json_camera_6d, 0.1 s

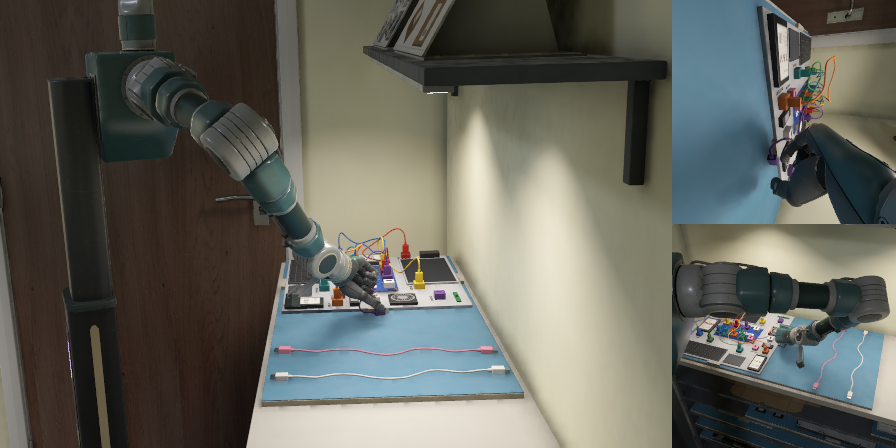R 85 165 1701, 76 60 25, -15 -20 97, 14, tips 15 27 125, 15 67 125, 7 44 74, -10 40 66, -21 39 60. Camera 593, -3 -97 -23
{"arm": {"position": [0.085, 0.165, 1.701], "rotation": [-0.632, 0.773, 0.064, -0.152, -0.204, 0.967], "gripper": 0.014, "thumb": [0.015, 0.027, 0.125], "index": [0.015, 0.067, 0.125], "middle": [0.007, 0.044, 0.074], "ring": [-0.010, 0.040, 0.066], "little": [-0.021, 0.039, 0.060]}}

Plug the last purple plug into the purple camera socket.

{"arm": {"position": [0.085, 0.167, 1.710], "rotation": [-0.631, 0.773, 0.064, -0.153, -0.204, 0.967], "gripper": 0.014, "thumb": [0.015, 0.027, 0.125], "index": [0.015, 0.067, 0.125], "middle": [0.007, 0.044, 0.074], "ring": [-0.010, 0.040, 0.066], "little": [-0.021, 0.039, 0.059]}}
